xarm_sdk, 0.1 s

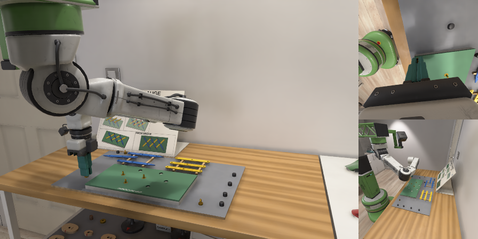R 568 194 67, 0 0 -100, 99 12 0, 5. Base. Camera -76 -484 461, 87 43 -25, 44 -90 -4
arm.set_servo_cartesian([568.3, 193.6, 66.7, 179.9, -0.1, 96.8])
arm.set_gripper_position(44)
base.move(0.0, 0.0, 0.0)

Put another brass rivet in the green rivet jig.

arm.set_servo_cartesian([580.3, 146.9, 75.4, 179.9, -0.1, 102.3])
arm.set_gripper_position(0)
base.move(0.1, -0.1, 0.0)
